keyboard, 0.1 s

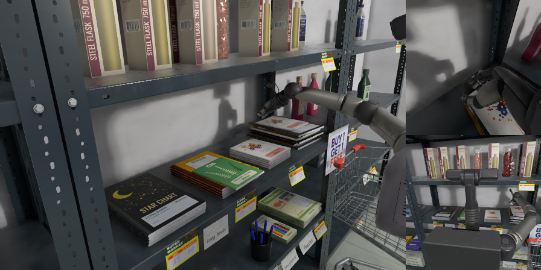R 244 345 1280, -76 64 7, 24 19 95, 27, tips 13 20 104, 18 59 105, 3 59 105, -11 60 102. Base. Camera 459, -2 32 95, 100 5 0

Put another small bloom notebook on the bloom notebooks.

> d3 f1 w10 i1 q2 l1
